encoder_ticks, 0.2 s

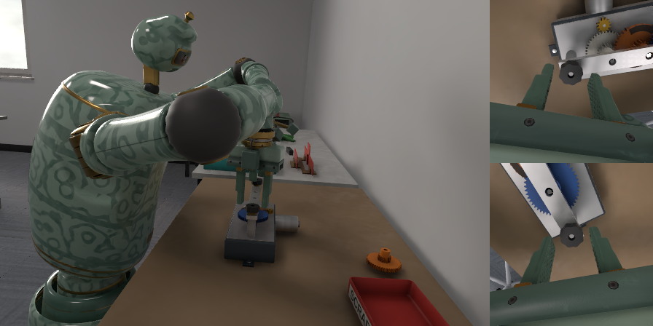R joints 132 50 -94 130 -107 111 153, 430 -187 134, -1 0 -100, 94 -34 -1, 44. L joints 143 15 -105 110 -88 90 -149, 450 17 134, 0 1 -100, -48 -88 0, 44. Torso joints 129. Base. Camera 392 -892 383, 2 97 -23, 100 -1 5
3554,2622,983,3524,835,3316,3784,44,3675,2219,850,3298,1048,3069,358,44,129,0,0,2048

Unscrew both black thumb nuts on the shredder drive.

3535,2624,976,3533,821,3302,3796,44,3660,2217,842,3308,1035,3052,375,44,129,0,0,2048
